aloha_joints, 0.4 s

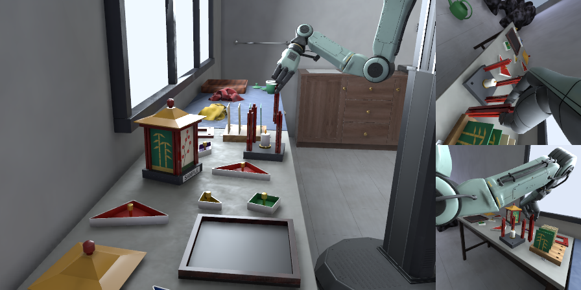R joints 45 1 116 44 -103 -106, 468 -181 240, 42 -19 -89, 37 93 -2, 7, tips 19 36 148, 21 71 150, 8 54 76, -13 51 67. Torso joints 826. Base. Camera 943 1405 515, -13 -94 -30, -99 14 0
[0.777, 0.020, 2.024, 0.776, -1.802, -1.854, 0.06, 0.019, 0.036, 0.148, 0.021, 0.071, 0.150, 0.008, 0.054, 0.076, -0.013, 0.051, 0.067, 0.826, 0.000, 0.000, 0.000]

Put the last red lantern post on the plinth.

[0.576, -0.108, 2.098, 0.718, -1.642, -1.744, 0.00, 0.020, 0.044, 0.147, 0.022, 0.064, 0.148, 0.008, 0.054, 0.076, -0.013, 0.051, 0.068, 0.826, 0.000, 0.000, 0.000]
